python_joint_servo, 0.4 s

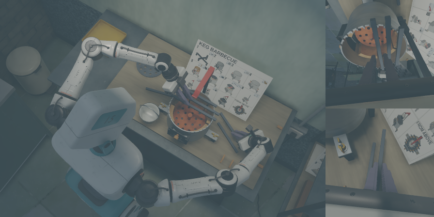R joints 86 44 -117 42 -31 64 -91, 614 -350 71, 20 54 -82, 94 -35 0, 12. L joints 108 18 -101 83 120 -54 -23, 514 -87 275, 9 -56 -82, 99 15 0, 22. Torso joints 389. Base. Camera -79 -371 1683, 31 23 -92, 65 -76 3
right.servo_j([1.502, 0.767, -2.045, 0.734, -0.538, 1.116, -1.586])
right.gripper.move(0.012)
left.servo_j([1.877, 0.311, -1.770, 1.449, 2.096, -0.939, -0.401])
left.gripper.move(0.022)
torso.move(0.389)
base.move(0.000, 0.000, 0.000)

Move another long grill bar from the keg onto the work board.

right.servo_j([1.393, 0.717, -2.003, 0.616, -0.506, 1.113, -1.657])
right.gripper.move(0.027)
left.servo_j([1.876, 0.314, -1.771, 1.455, 2.091, -0.932, -0.399])
